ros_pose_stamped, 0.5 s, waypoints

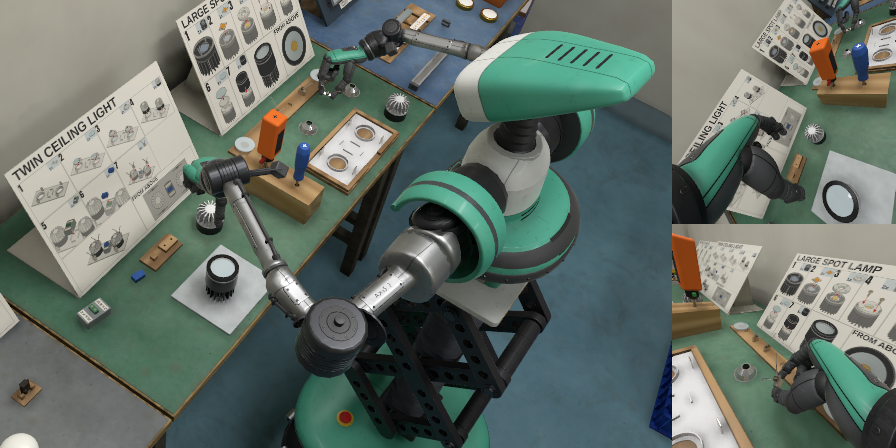R 561 -262 61, -7 51 -86, 81 53 25, 7, tips 16 30 124, 16 59 126, 6 44 68, -10 41 60, -22 40 55. L 447 322 222, 1 0 -100, -81 58 -1, 83, tips 15 2 125, 24 -95 125, 7 -96 125, -10 -41 66, -21 -39 59. Base. Camera -141 1099 1384, 25 -59 -77, -80 -57 18
right_pose: {position: {x: 0.5608, y: -0.2617, z: 0.0606}, orientation: {x: -0.434, y: -0.860, z: -0.220, w: 0.153}}
right_gripper: {position: 0.0070}
right_thumb: {thumb_x: 0.0155, thumb_y: 0.0296, thumb_z: 0.1244}
right_index: {index_x: 0.0160, index_y: 0.0595, index_z: 0.1260}
right_middle: {middle_x: 0.0063, middle_y: 0.0437, middle_z: 0.0682}
right_ring: {ring_x: -0.0104, ring_y: 0.0408, ring_z: 0.0604}
right_little: {little_x: -0.0218, little_y: 0.0401, little_z: 0.0551}
left_pose: {position: {x: 0.4471, y: 0.3216, z: 0.2218}, orientation: {x: -0.458, y: 0.889, z: -0.002, w: 0.003}}
left_gripper: {position: 0.0827}
left_thumb: {thumb_x: 0.0148, thumb_y: 0.0023, thumb_z: 0.1246}
left_index: {index_x: 0.0241, index_y: -0.0951, index_z: 0.1251}
left_middle: {middle_x: 0.0066, middle_y: -0.0959, middle_z: 0.1250}
left_ring: {ring_x: -0.0101, ring_y: -0.0405, ring_z: 0.0663}
left_little: {little_x: -0.0210, little_y: -0.0392, little_z: 0.0593}
base: {forward: 0.0000, left: 0.0000, turn_left: 0.000}

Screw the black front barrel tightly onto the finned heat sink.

right_pose: {position: {x: 0.5625, y: -0.2802, z: 0.0390}, orientation: {x: -0.542, y: -0.728, z: -0.297, w: 0.297}}
right_gripper: {position: 0.0000}
right_thumb: {thumb_x: 0.0169, thumb_y: 0.0353, thumb_z: 0.1227}
right_index: {index_x: 0.0164, index_y: 0.0552, index_z: 0.1241}
right_middle: {middle_x: 0.0062, middle_y: 0.0435, middle_z: 0.0687}
right_ring: {ring_x: -0.0106, ring_y: 0.0409, ring_z: 0.0601}
right_little: {little_x: -0.0215, little_y: 0.0401, little_z: 0.0551}
left_pose: {position: {x: 0.4472, y: 0.3214, z: 0.2218}, orientation: {x: -0.458, y: 0.889, z: -0.002, w: 0.003}}
left_gripper: {position: 0.0826}
left_thumb: {thumb_x: 0.0148, thumb_y: 0.0022, thumb_z: 0.1246}
left_index: {index_x: 0.0242, index_y: -0.0960, index_z: 0.1251}
left_middle: {middle_x: 0.0065, middle_y: -0.0959, middle_z: 0.1252}
left_ring: {ring_x: -0.0101, ring_y: -0.0401, ring_z: 0.0658}
left_little: {little_x: -0.0215, little_y: -0.0395, little_z: 0.0589}
